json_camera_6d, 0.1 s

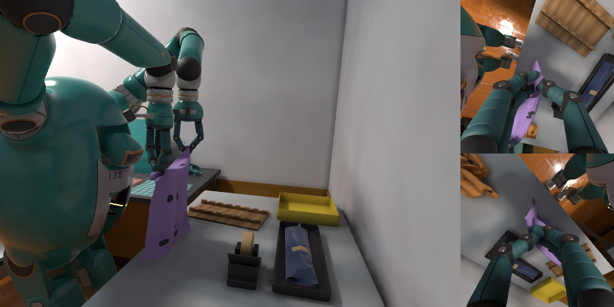R -170 27 711, -5 98 17, -58 -17 79, 0, tips 0 -3 145, 12 -1 144, -12 8 148. L -130 -14 906, -5 97 25, 99 2 12, 0, tips 0 5 145, 12 -5 147, -12 -2 147. Base. Camera 420, 5 -99 -17
{"right": {"position": [-0.170, 0.027, 0.711], "rotation": [-0.809, 0.057, -0.584, -0.585, -0.167, 0.794], "gripper": 0.000, "thumb": [0.000, -0.003, 0.145], "index": [0.012, -0.001, 0.144], "middle": [-0.012, 0.008, 0.148]}, "left": {"position": [-0.130, -0.014, 0.906], "rotation": [-0.110, -0.250, 0.962, 0.993, 0.019, 0.119], "gripper": 0.000, "thumb": [0.000, 0.005, 0.145], "index": [0.012, -0.005, 0.147], "middle": [-0.012, -0.002, 0.147]}, "base": [0.000, 0.000, 0.000]}

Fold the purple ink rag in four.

{"right": {"position": [-0.170, 0.025, 0.710], "rotation": [-0.810, 0.055, -0.583, -0.583, -0.167, 0.795], "gripper": 0.000, "thumb": [0.000, 0.011, 0.137], "index": [0.012, -0.007, 0.141], "middle": [-0.012, -0.007, 0.141]}, "left": {"position": [-0.130, -0.014, 0.905], "rotation": [-0.099, -0.250, 0.963, 0.994, 0.022, 0.108], "gripper": 0.000, "thumb": [0.000, -0.009, 0.138], "index": [0.012, 0.008, 0.141], "middle": [-0.012, 0.010, 0.141]}, "base": [0.000, 0.000, 0.000]}
